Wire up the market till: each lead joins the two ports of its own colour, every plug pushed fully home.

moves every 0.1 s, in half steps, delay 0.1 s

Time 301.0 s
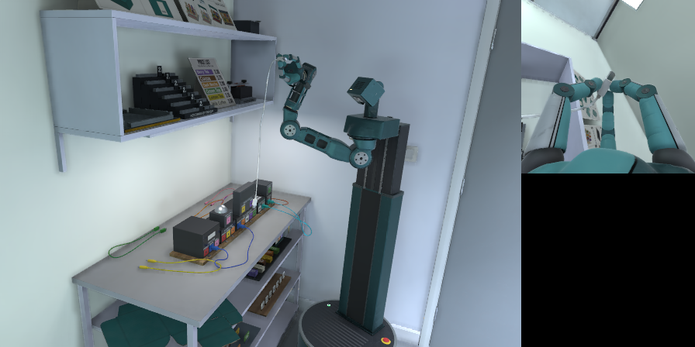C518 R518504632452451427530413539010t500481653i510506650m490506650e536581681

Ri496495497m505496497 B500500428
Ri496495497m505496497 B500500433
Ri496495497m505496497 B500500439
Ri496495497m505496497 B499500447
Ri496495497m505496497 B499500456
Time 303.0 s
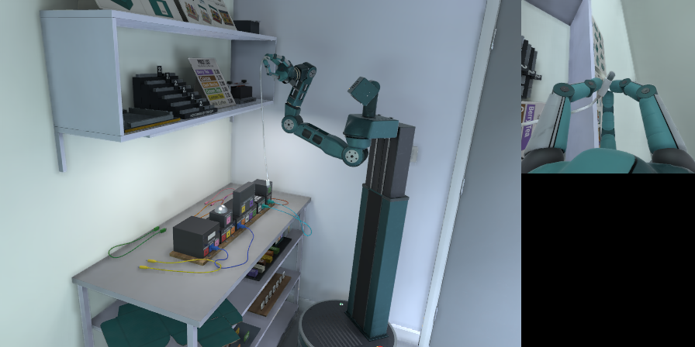C518 R506504675430451448541413526010t500481653i510506650m490506650e541580717

R500524500i496495497m505496497e500524500
R500536500i496495497m505496497e500538500
R500540500i496495497m505496497e500540500
R500534500i496495497m505496497e500536500
R500522498i496495497m505496497e500522498
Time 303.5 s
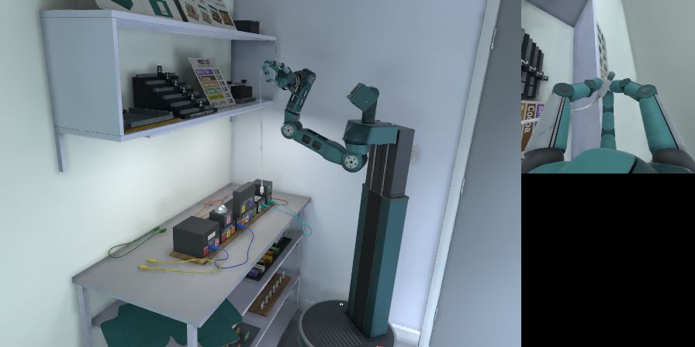C518 R506513675430451448541413526010t500481653i510506650m490506650e541590717

Ri496495497m505496497
Ri496495497m505496497
Ri496495497m505496497
Ri496495497m505496497
Ri496495497m505496497
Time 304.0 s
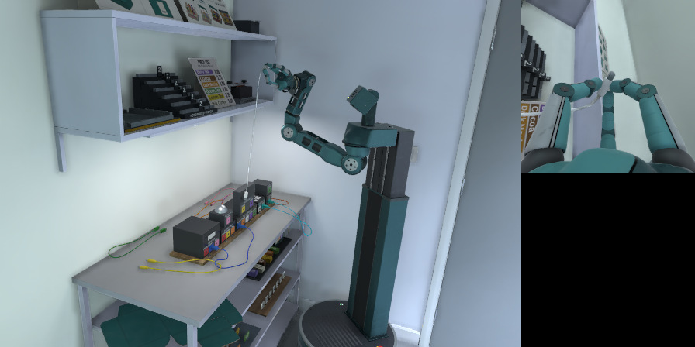C518 R506514675430451448541413526010t500481653i510506650m490506650e541590716

Ri496495497m505496497
Ri496495497m504496497
R502500506i496495497m504496497
R509496540492506496500i496495497m504496497
R517490580484512492500i496495497m504496497
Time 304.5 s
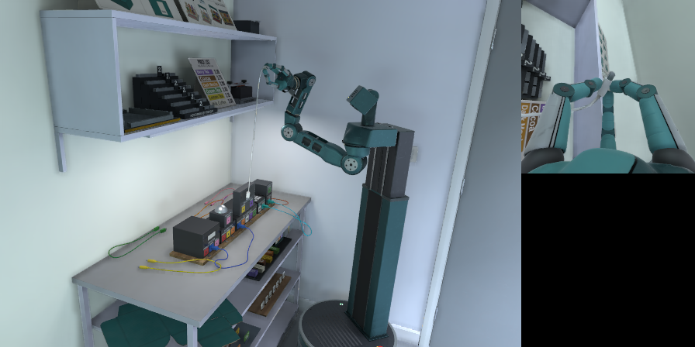C518 R507514676430451448541413527010t500481653i510506650m490506650e541590717

R520486604480516490500i496495497m504496498
R522486608480516490500i496495497m504496498
R522486602480516490500i496495497m504496498
R518486598480516490500i496495497m504496497
R518488598480516490500i496495497m504496497
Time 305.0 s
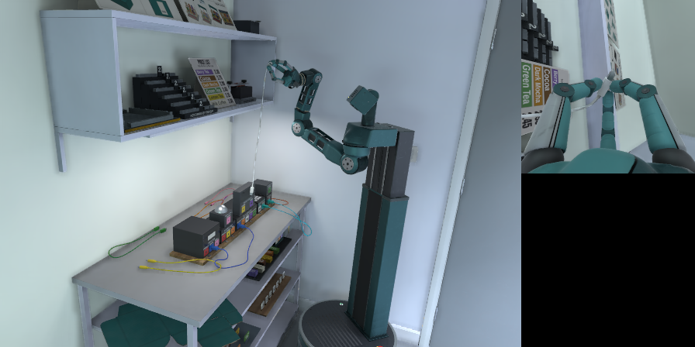C518 R512510705418451469537415537011t500481653i510506650m490506650e555588736

R518488602478516490500i496495497m504496497
R518488604478516490500i496495497m504496497
R518488602480516490500i496495497m504496497
R518490600480516490500i496495497m504496498
R518494600478516490500i496495497m504496498
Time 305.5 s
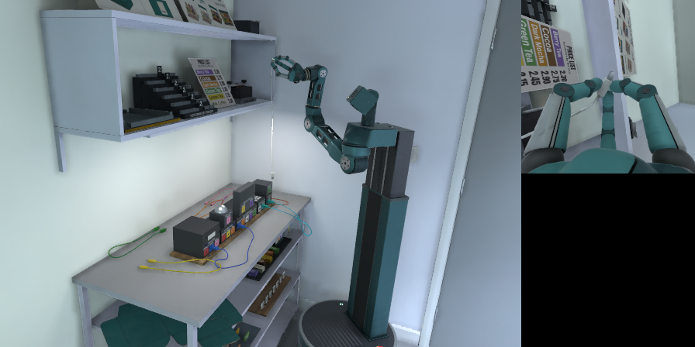C518 R516507734410457491534419548010t500481653i510506650m490506650e572584747

R518500600478516490500i496495497m504496498
R518506602478518490500i496495497m504496497
R518516600478518490500i496495497m504496497
R516528598478516488500i496495497m504496497
R515544590478516486500i496495497m504496497
